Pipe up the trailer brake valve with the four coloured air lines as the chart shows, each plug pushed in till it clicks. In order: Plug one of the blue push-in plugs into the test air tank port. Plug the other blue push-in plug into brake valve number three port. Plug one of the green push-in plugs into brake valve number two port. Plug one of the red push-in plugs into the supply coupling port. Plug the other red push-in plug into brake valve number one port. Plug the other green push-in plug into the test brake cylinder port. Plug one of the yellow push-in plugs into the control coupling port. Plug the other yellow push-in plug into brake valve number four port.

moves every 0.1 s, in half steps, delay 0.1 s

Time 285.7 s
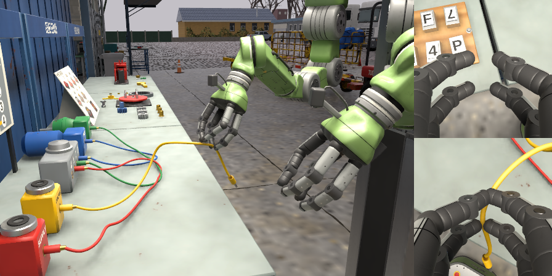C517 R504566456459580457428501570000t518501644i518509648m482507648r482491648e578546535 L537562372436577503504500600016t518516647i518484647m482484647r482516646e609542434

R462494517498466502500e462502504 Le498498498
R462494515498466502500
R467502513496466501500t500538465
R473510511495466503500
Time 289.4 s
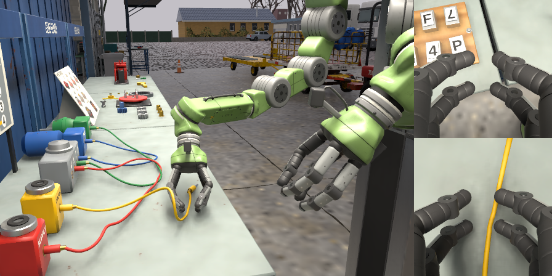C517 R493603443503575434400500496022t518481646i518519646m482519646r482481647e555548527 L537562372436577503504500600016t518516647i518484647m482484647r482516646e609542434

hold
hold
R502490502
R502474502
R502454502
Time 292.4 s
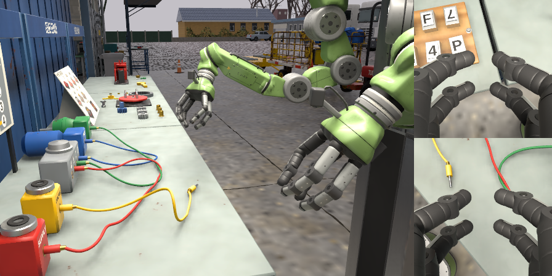C517 R490569526467575443414501552022t518481646i518519646m482519646r482481647e583549560 L537562372436577503504500600016t518516647i518484647m482484647r482516646e609542434

R492488627502526500500
R496486628502526498500
R500488627502526498500
R504486628502526500500
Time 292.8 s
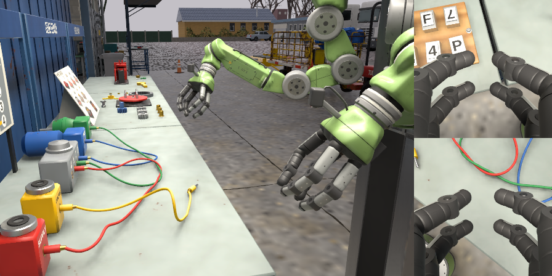C517 R488567554457576451426501567022t518481646i518519646m482519646r482481647e584548564 L537562372436577503504500600016t518516647i518484647m482484647r482516646e609542434

R504486628502526500500
R502486627502526500500
R500488627502526498500
R499488624502526498500
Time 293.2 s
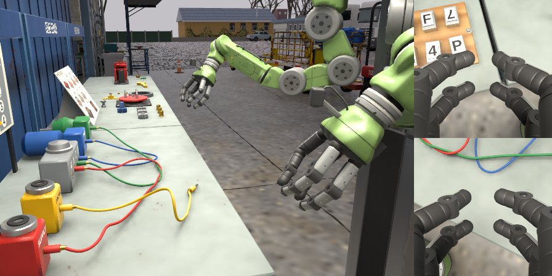C517 R488564581448576461440501580022t518481646i518519646m482519646r482481647e583545571 L537562372436577503504500600016t518516647i518484647m482484647r482516646e609542434

R500488618502524500500
R499490604502522500500
R500490580502518500500
R502492551502512500500
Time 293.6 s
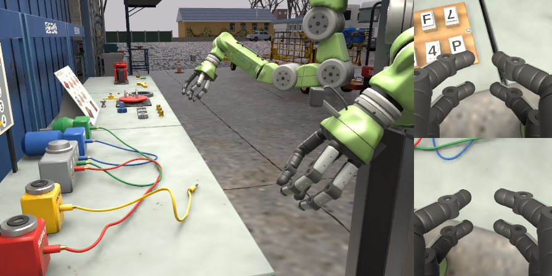C517 R487562603443576470453501589022t518481646i518519646m482519646r482481647e579542578 L537562372436577503504500600016t518516647i518484647m482484647r482516646e609542434

R501498523
R501500506
R502498500
hold
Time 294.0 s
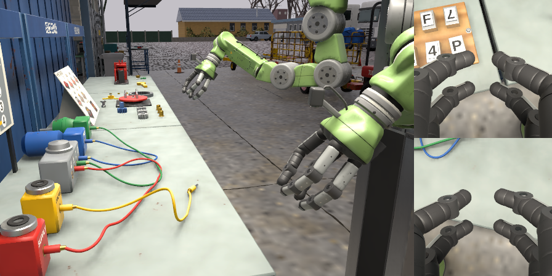C517 R487562606442577471456500590022t518481646i518519646m482519646r482481647e579542579 L537562372436577503504500600016t518516647i518484647m482484647r482516646e609542434

R502498500 B502502500
B509511500
B519523500
B528533500
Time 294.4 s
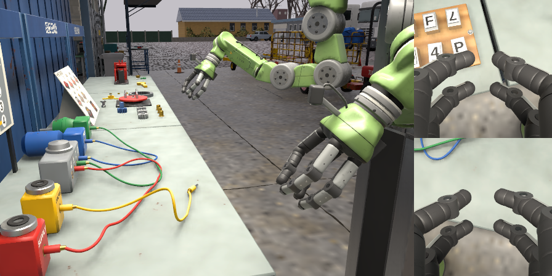C517 R486562603442576471456501590022t518481646i518519646m482519646r482481647e576542573 L535560369436576502504501600016t518516647i518484647m482484647r482516646e606542429

B533539500
B534541500
B531537500
B524528500
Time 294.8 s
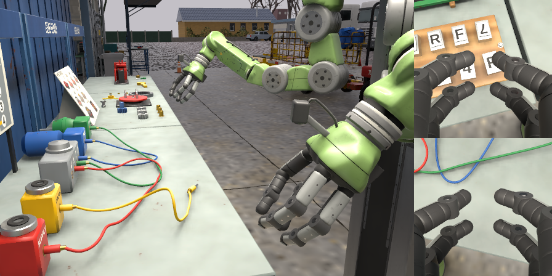C517 R473561579443577472456499590022t518481646i518519646m482519646r482481647e565542554 L522563345436577503504499600016t518516647i518484647m482484647r482516646e596542409

B514517500
hold
hold
hold
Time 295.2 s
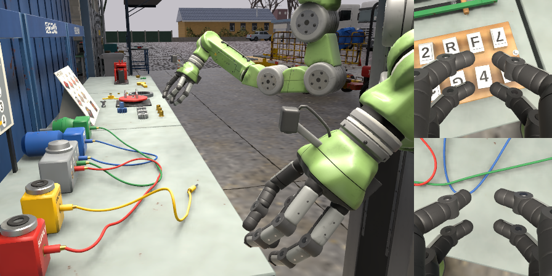C517 R472561576442577472456500590022t518481646i518519646m482519646r482481647e563542549 L521561342436577503504500600016t518516647i518484647m482484647r482516646e594542405

hold
hold
hold
hold
